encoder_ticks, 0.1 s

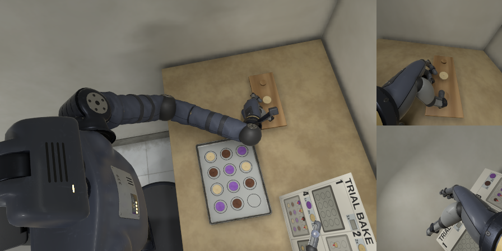R joints 6 38 -12 131 -27 -42 149, 556 -246 370, 81 56 17, 55 -83 11, 96, tips 15 -12 123, 21 106 124, 4 106 125, -13 107 122, -28 104 102. L joints 33 17 -47 82 -20 -100 148, 619 244 44, 67 13 -73, 18 -98 0, 30, tips 16 -16 107, 16 -78 107, 6 -43 74, -10 -41 66, -21 -39 59. Torso joints 767. Camera 320 -185 1091, -1 40 -92, 95 -27 -12
2115,2481,1913,3541,1736,1575,3744,96,15,-12,123,21,106,124,4,106,125,-13,107,122,-28,104,102,2422,2244,1517,2986,1822,906,3735,30,16,-16,107,16,-78,107,6,-43,74,-10,-41,66,-21,-39,59,767

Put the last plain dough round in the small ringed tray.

2115,2481,1913,3542,1736,1574,3744,96,15,-12,123,21,106,124,4,106,125,-13,107,122,-28,104,102,2440,2245,1541,2938,1832,925,3732,30,15,-16,107,15,-78,107,7,-43,74,-10,-41,66,-22,-40,59,767
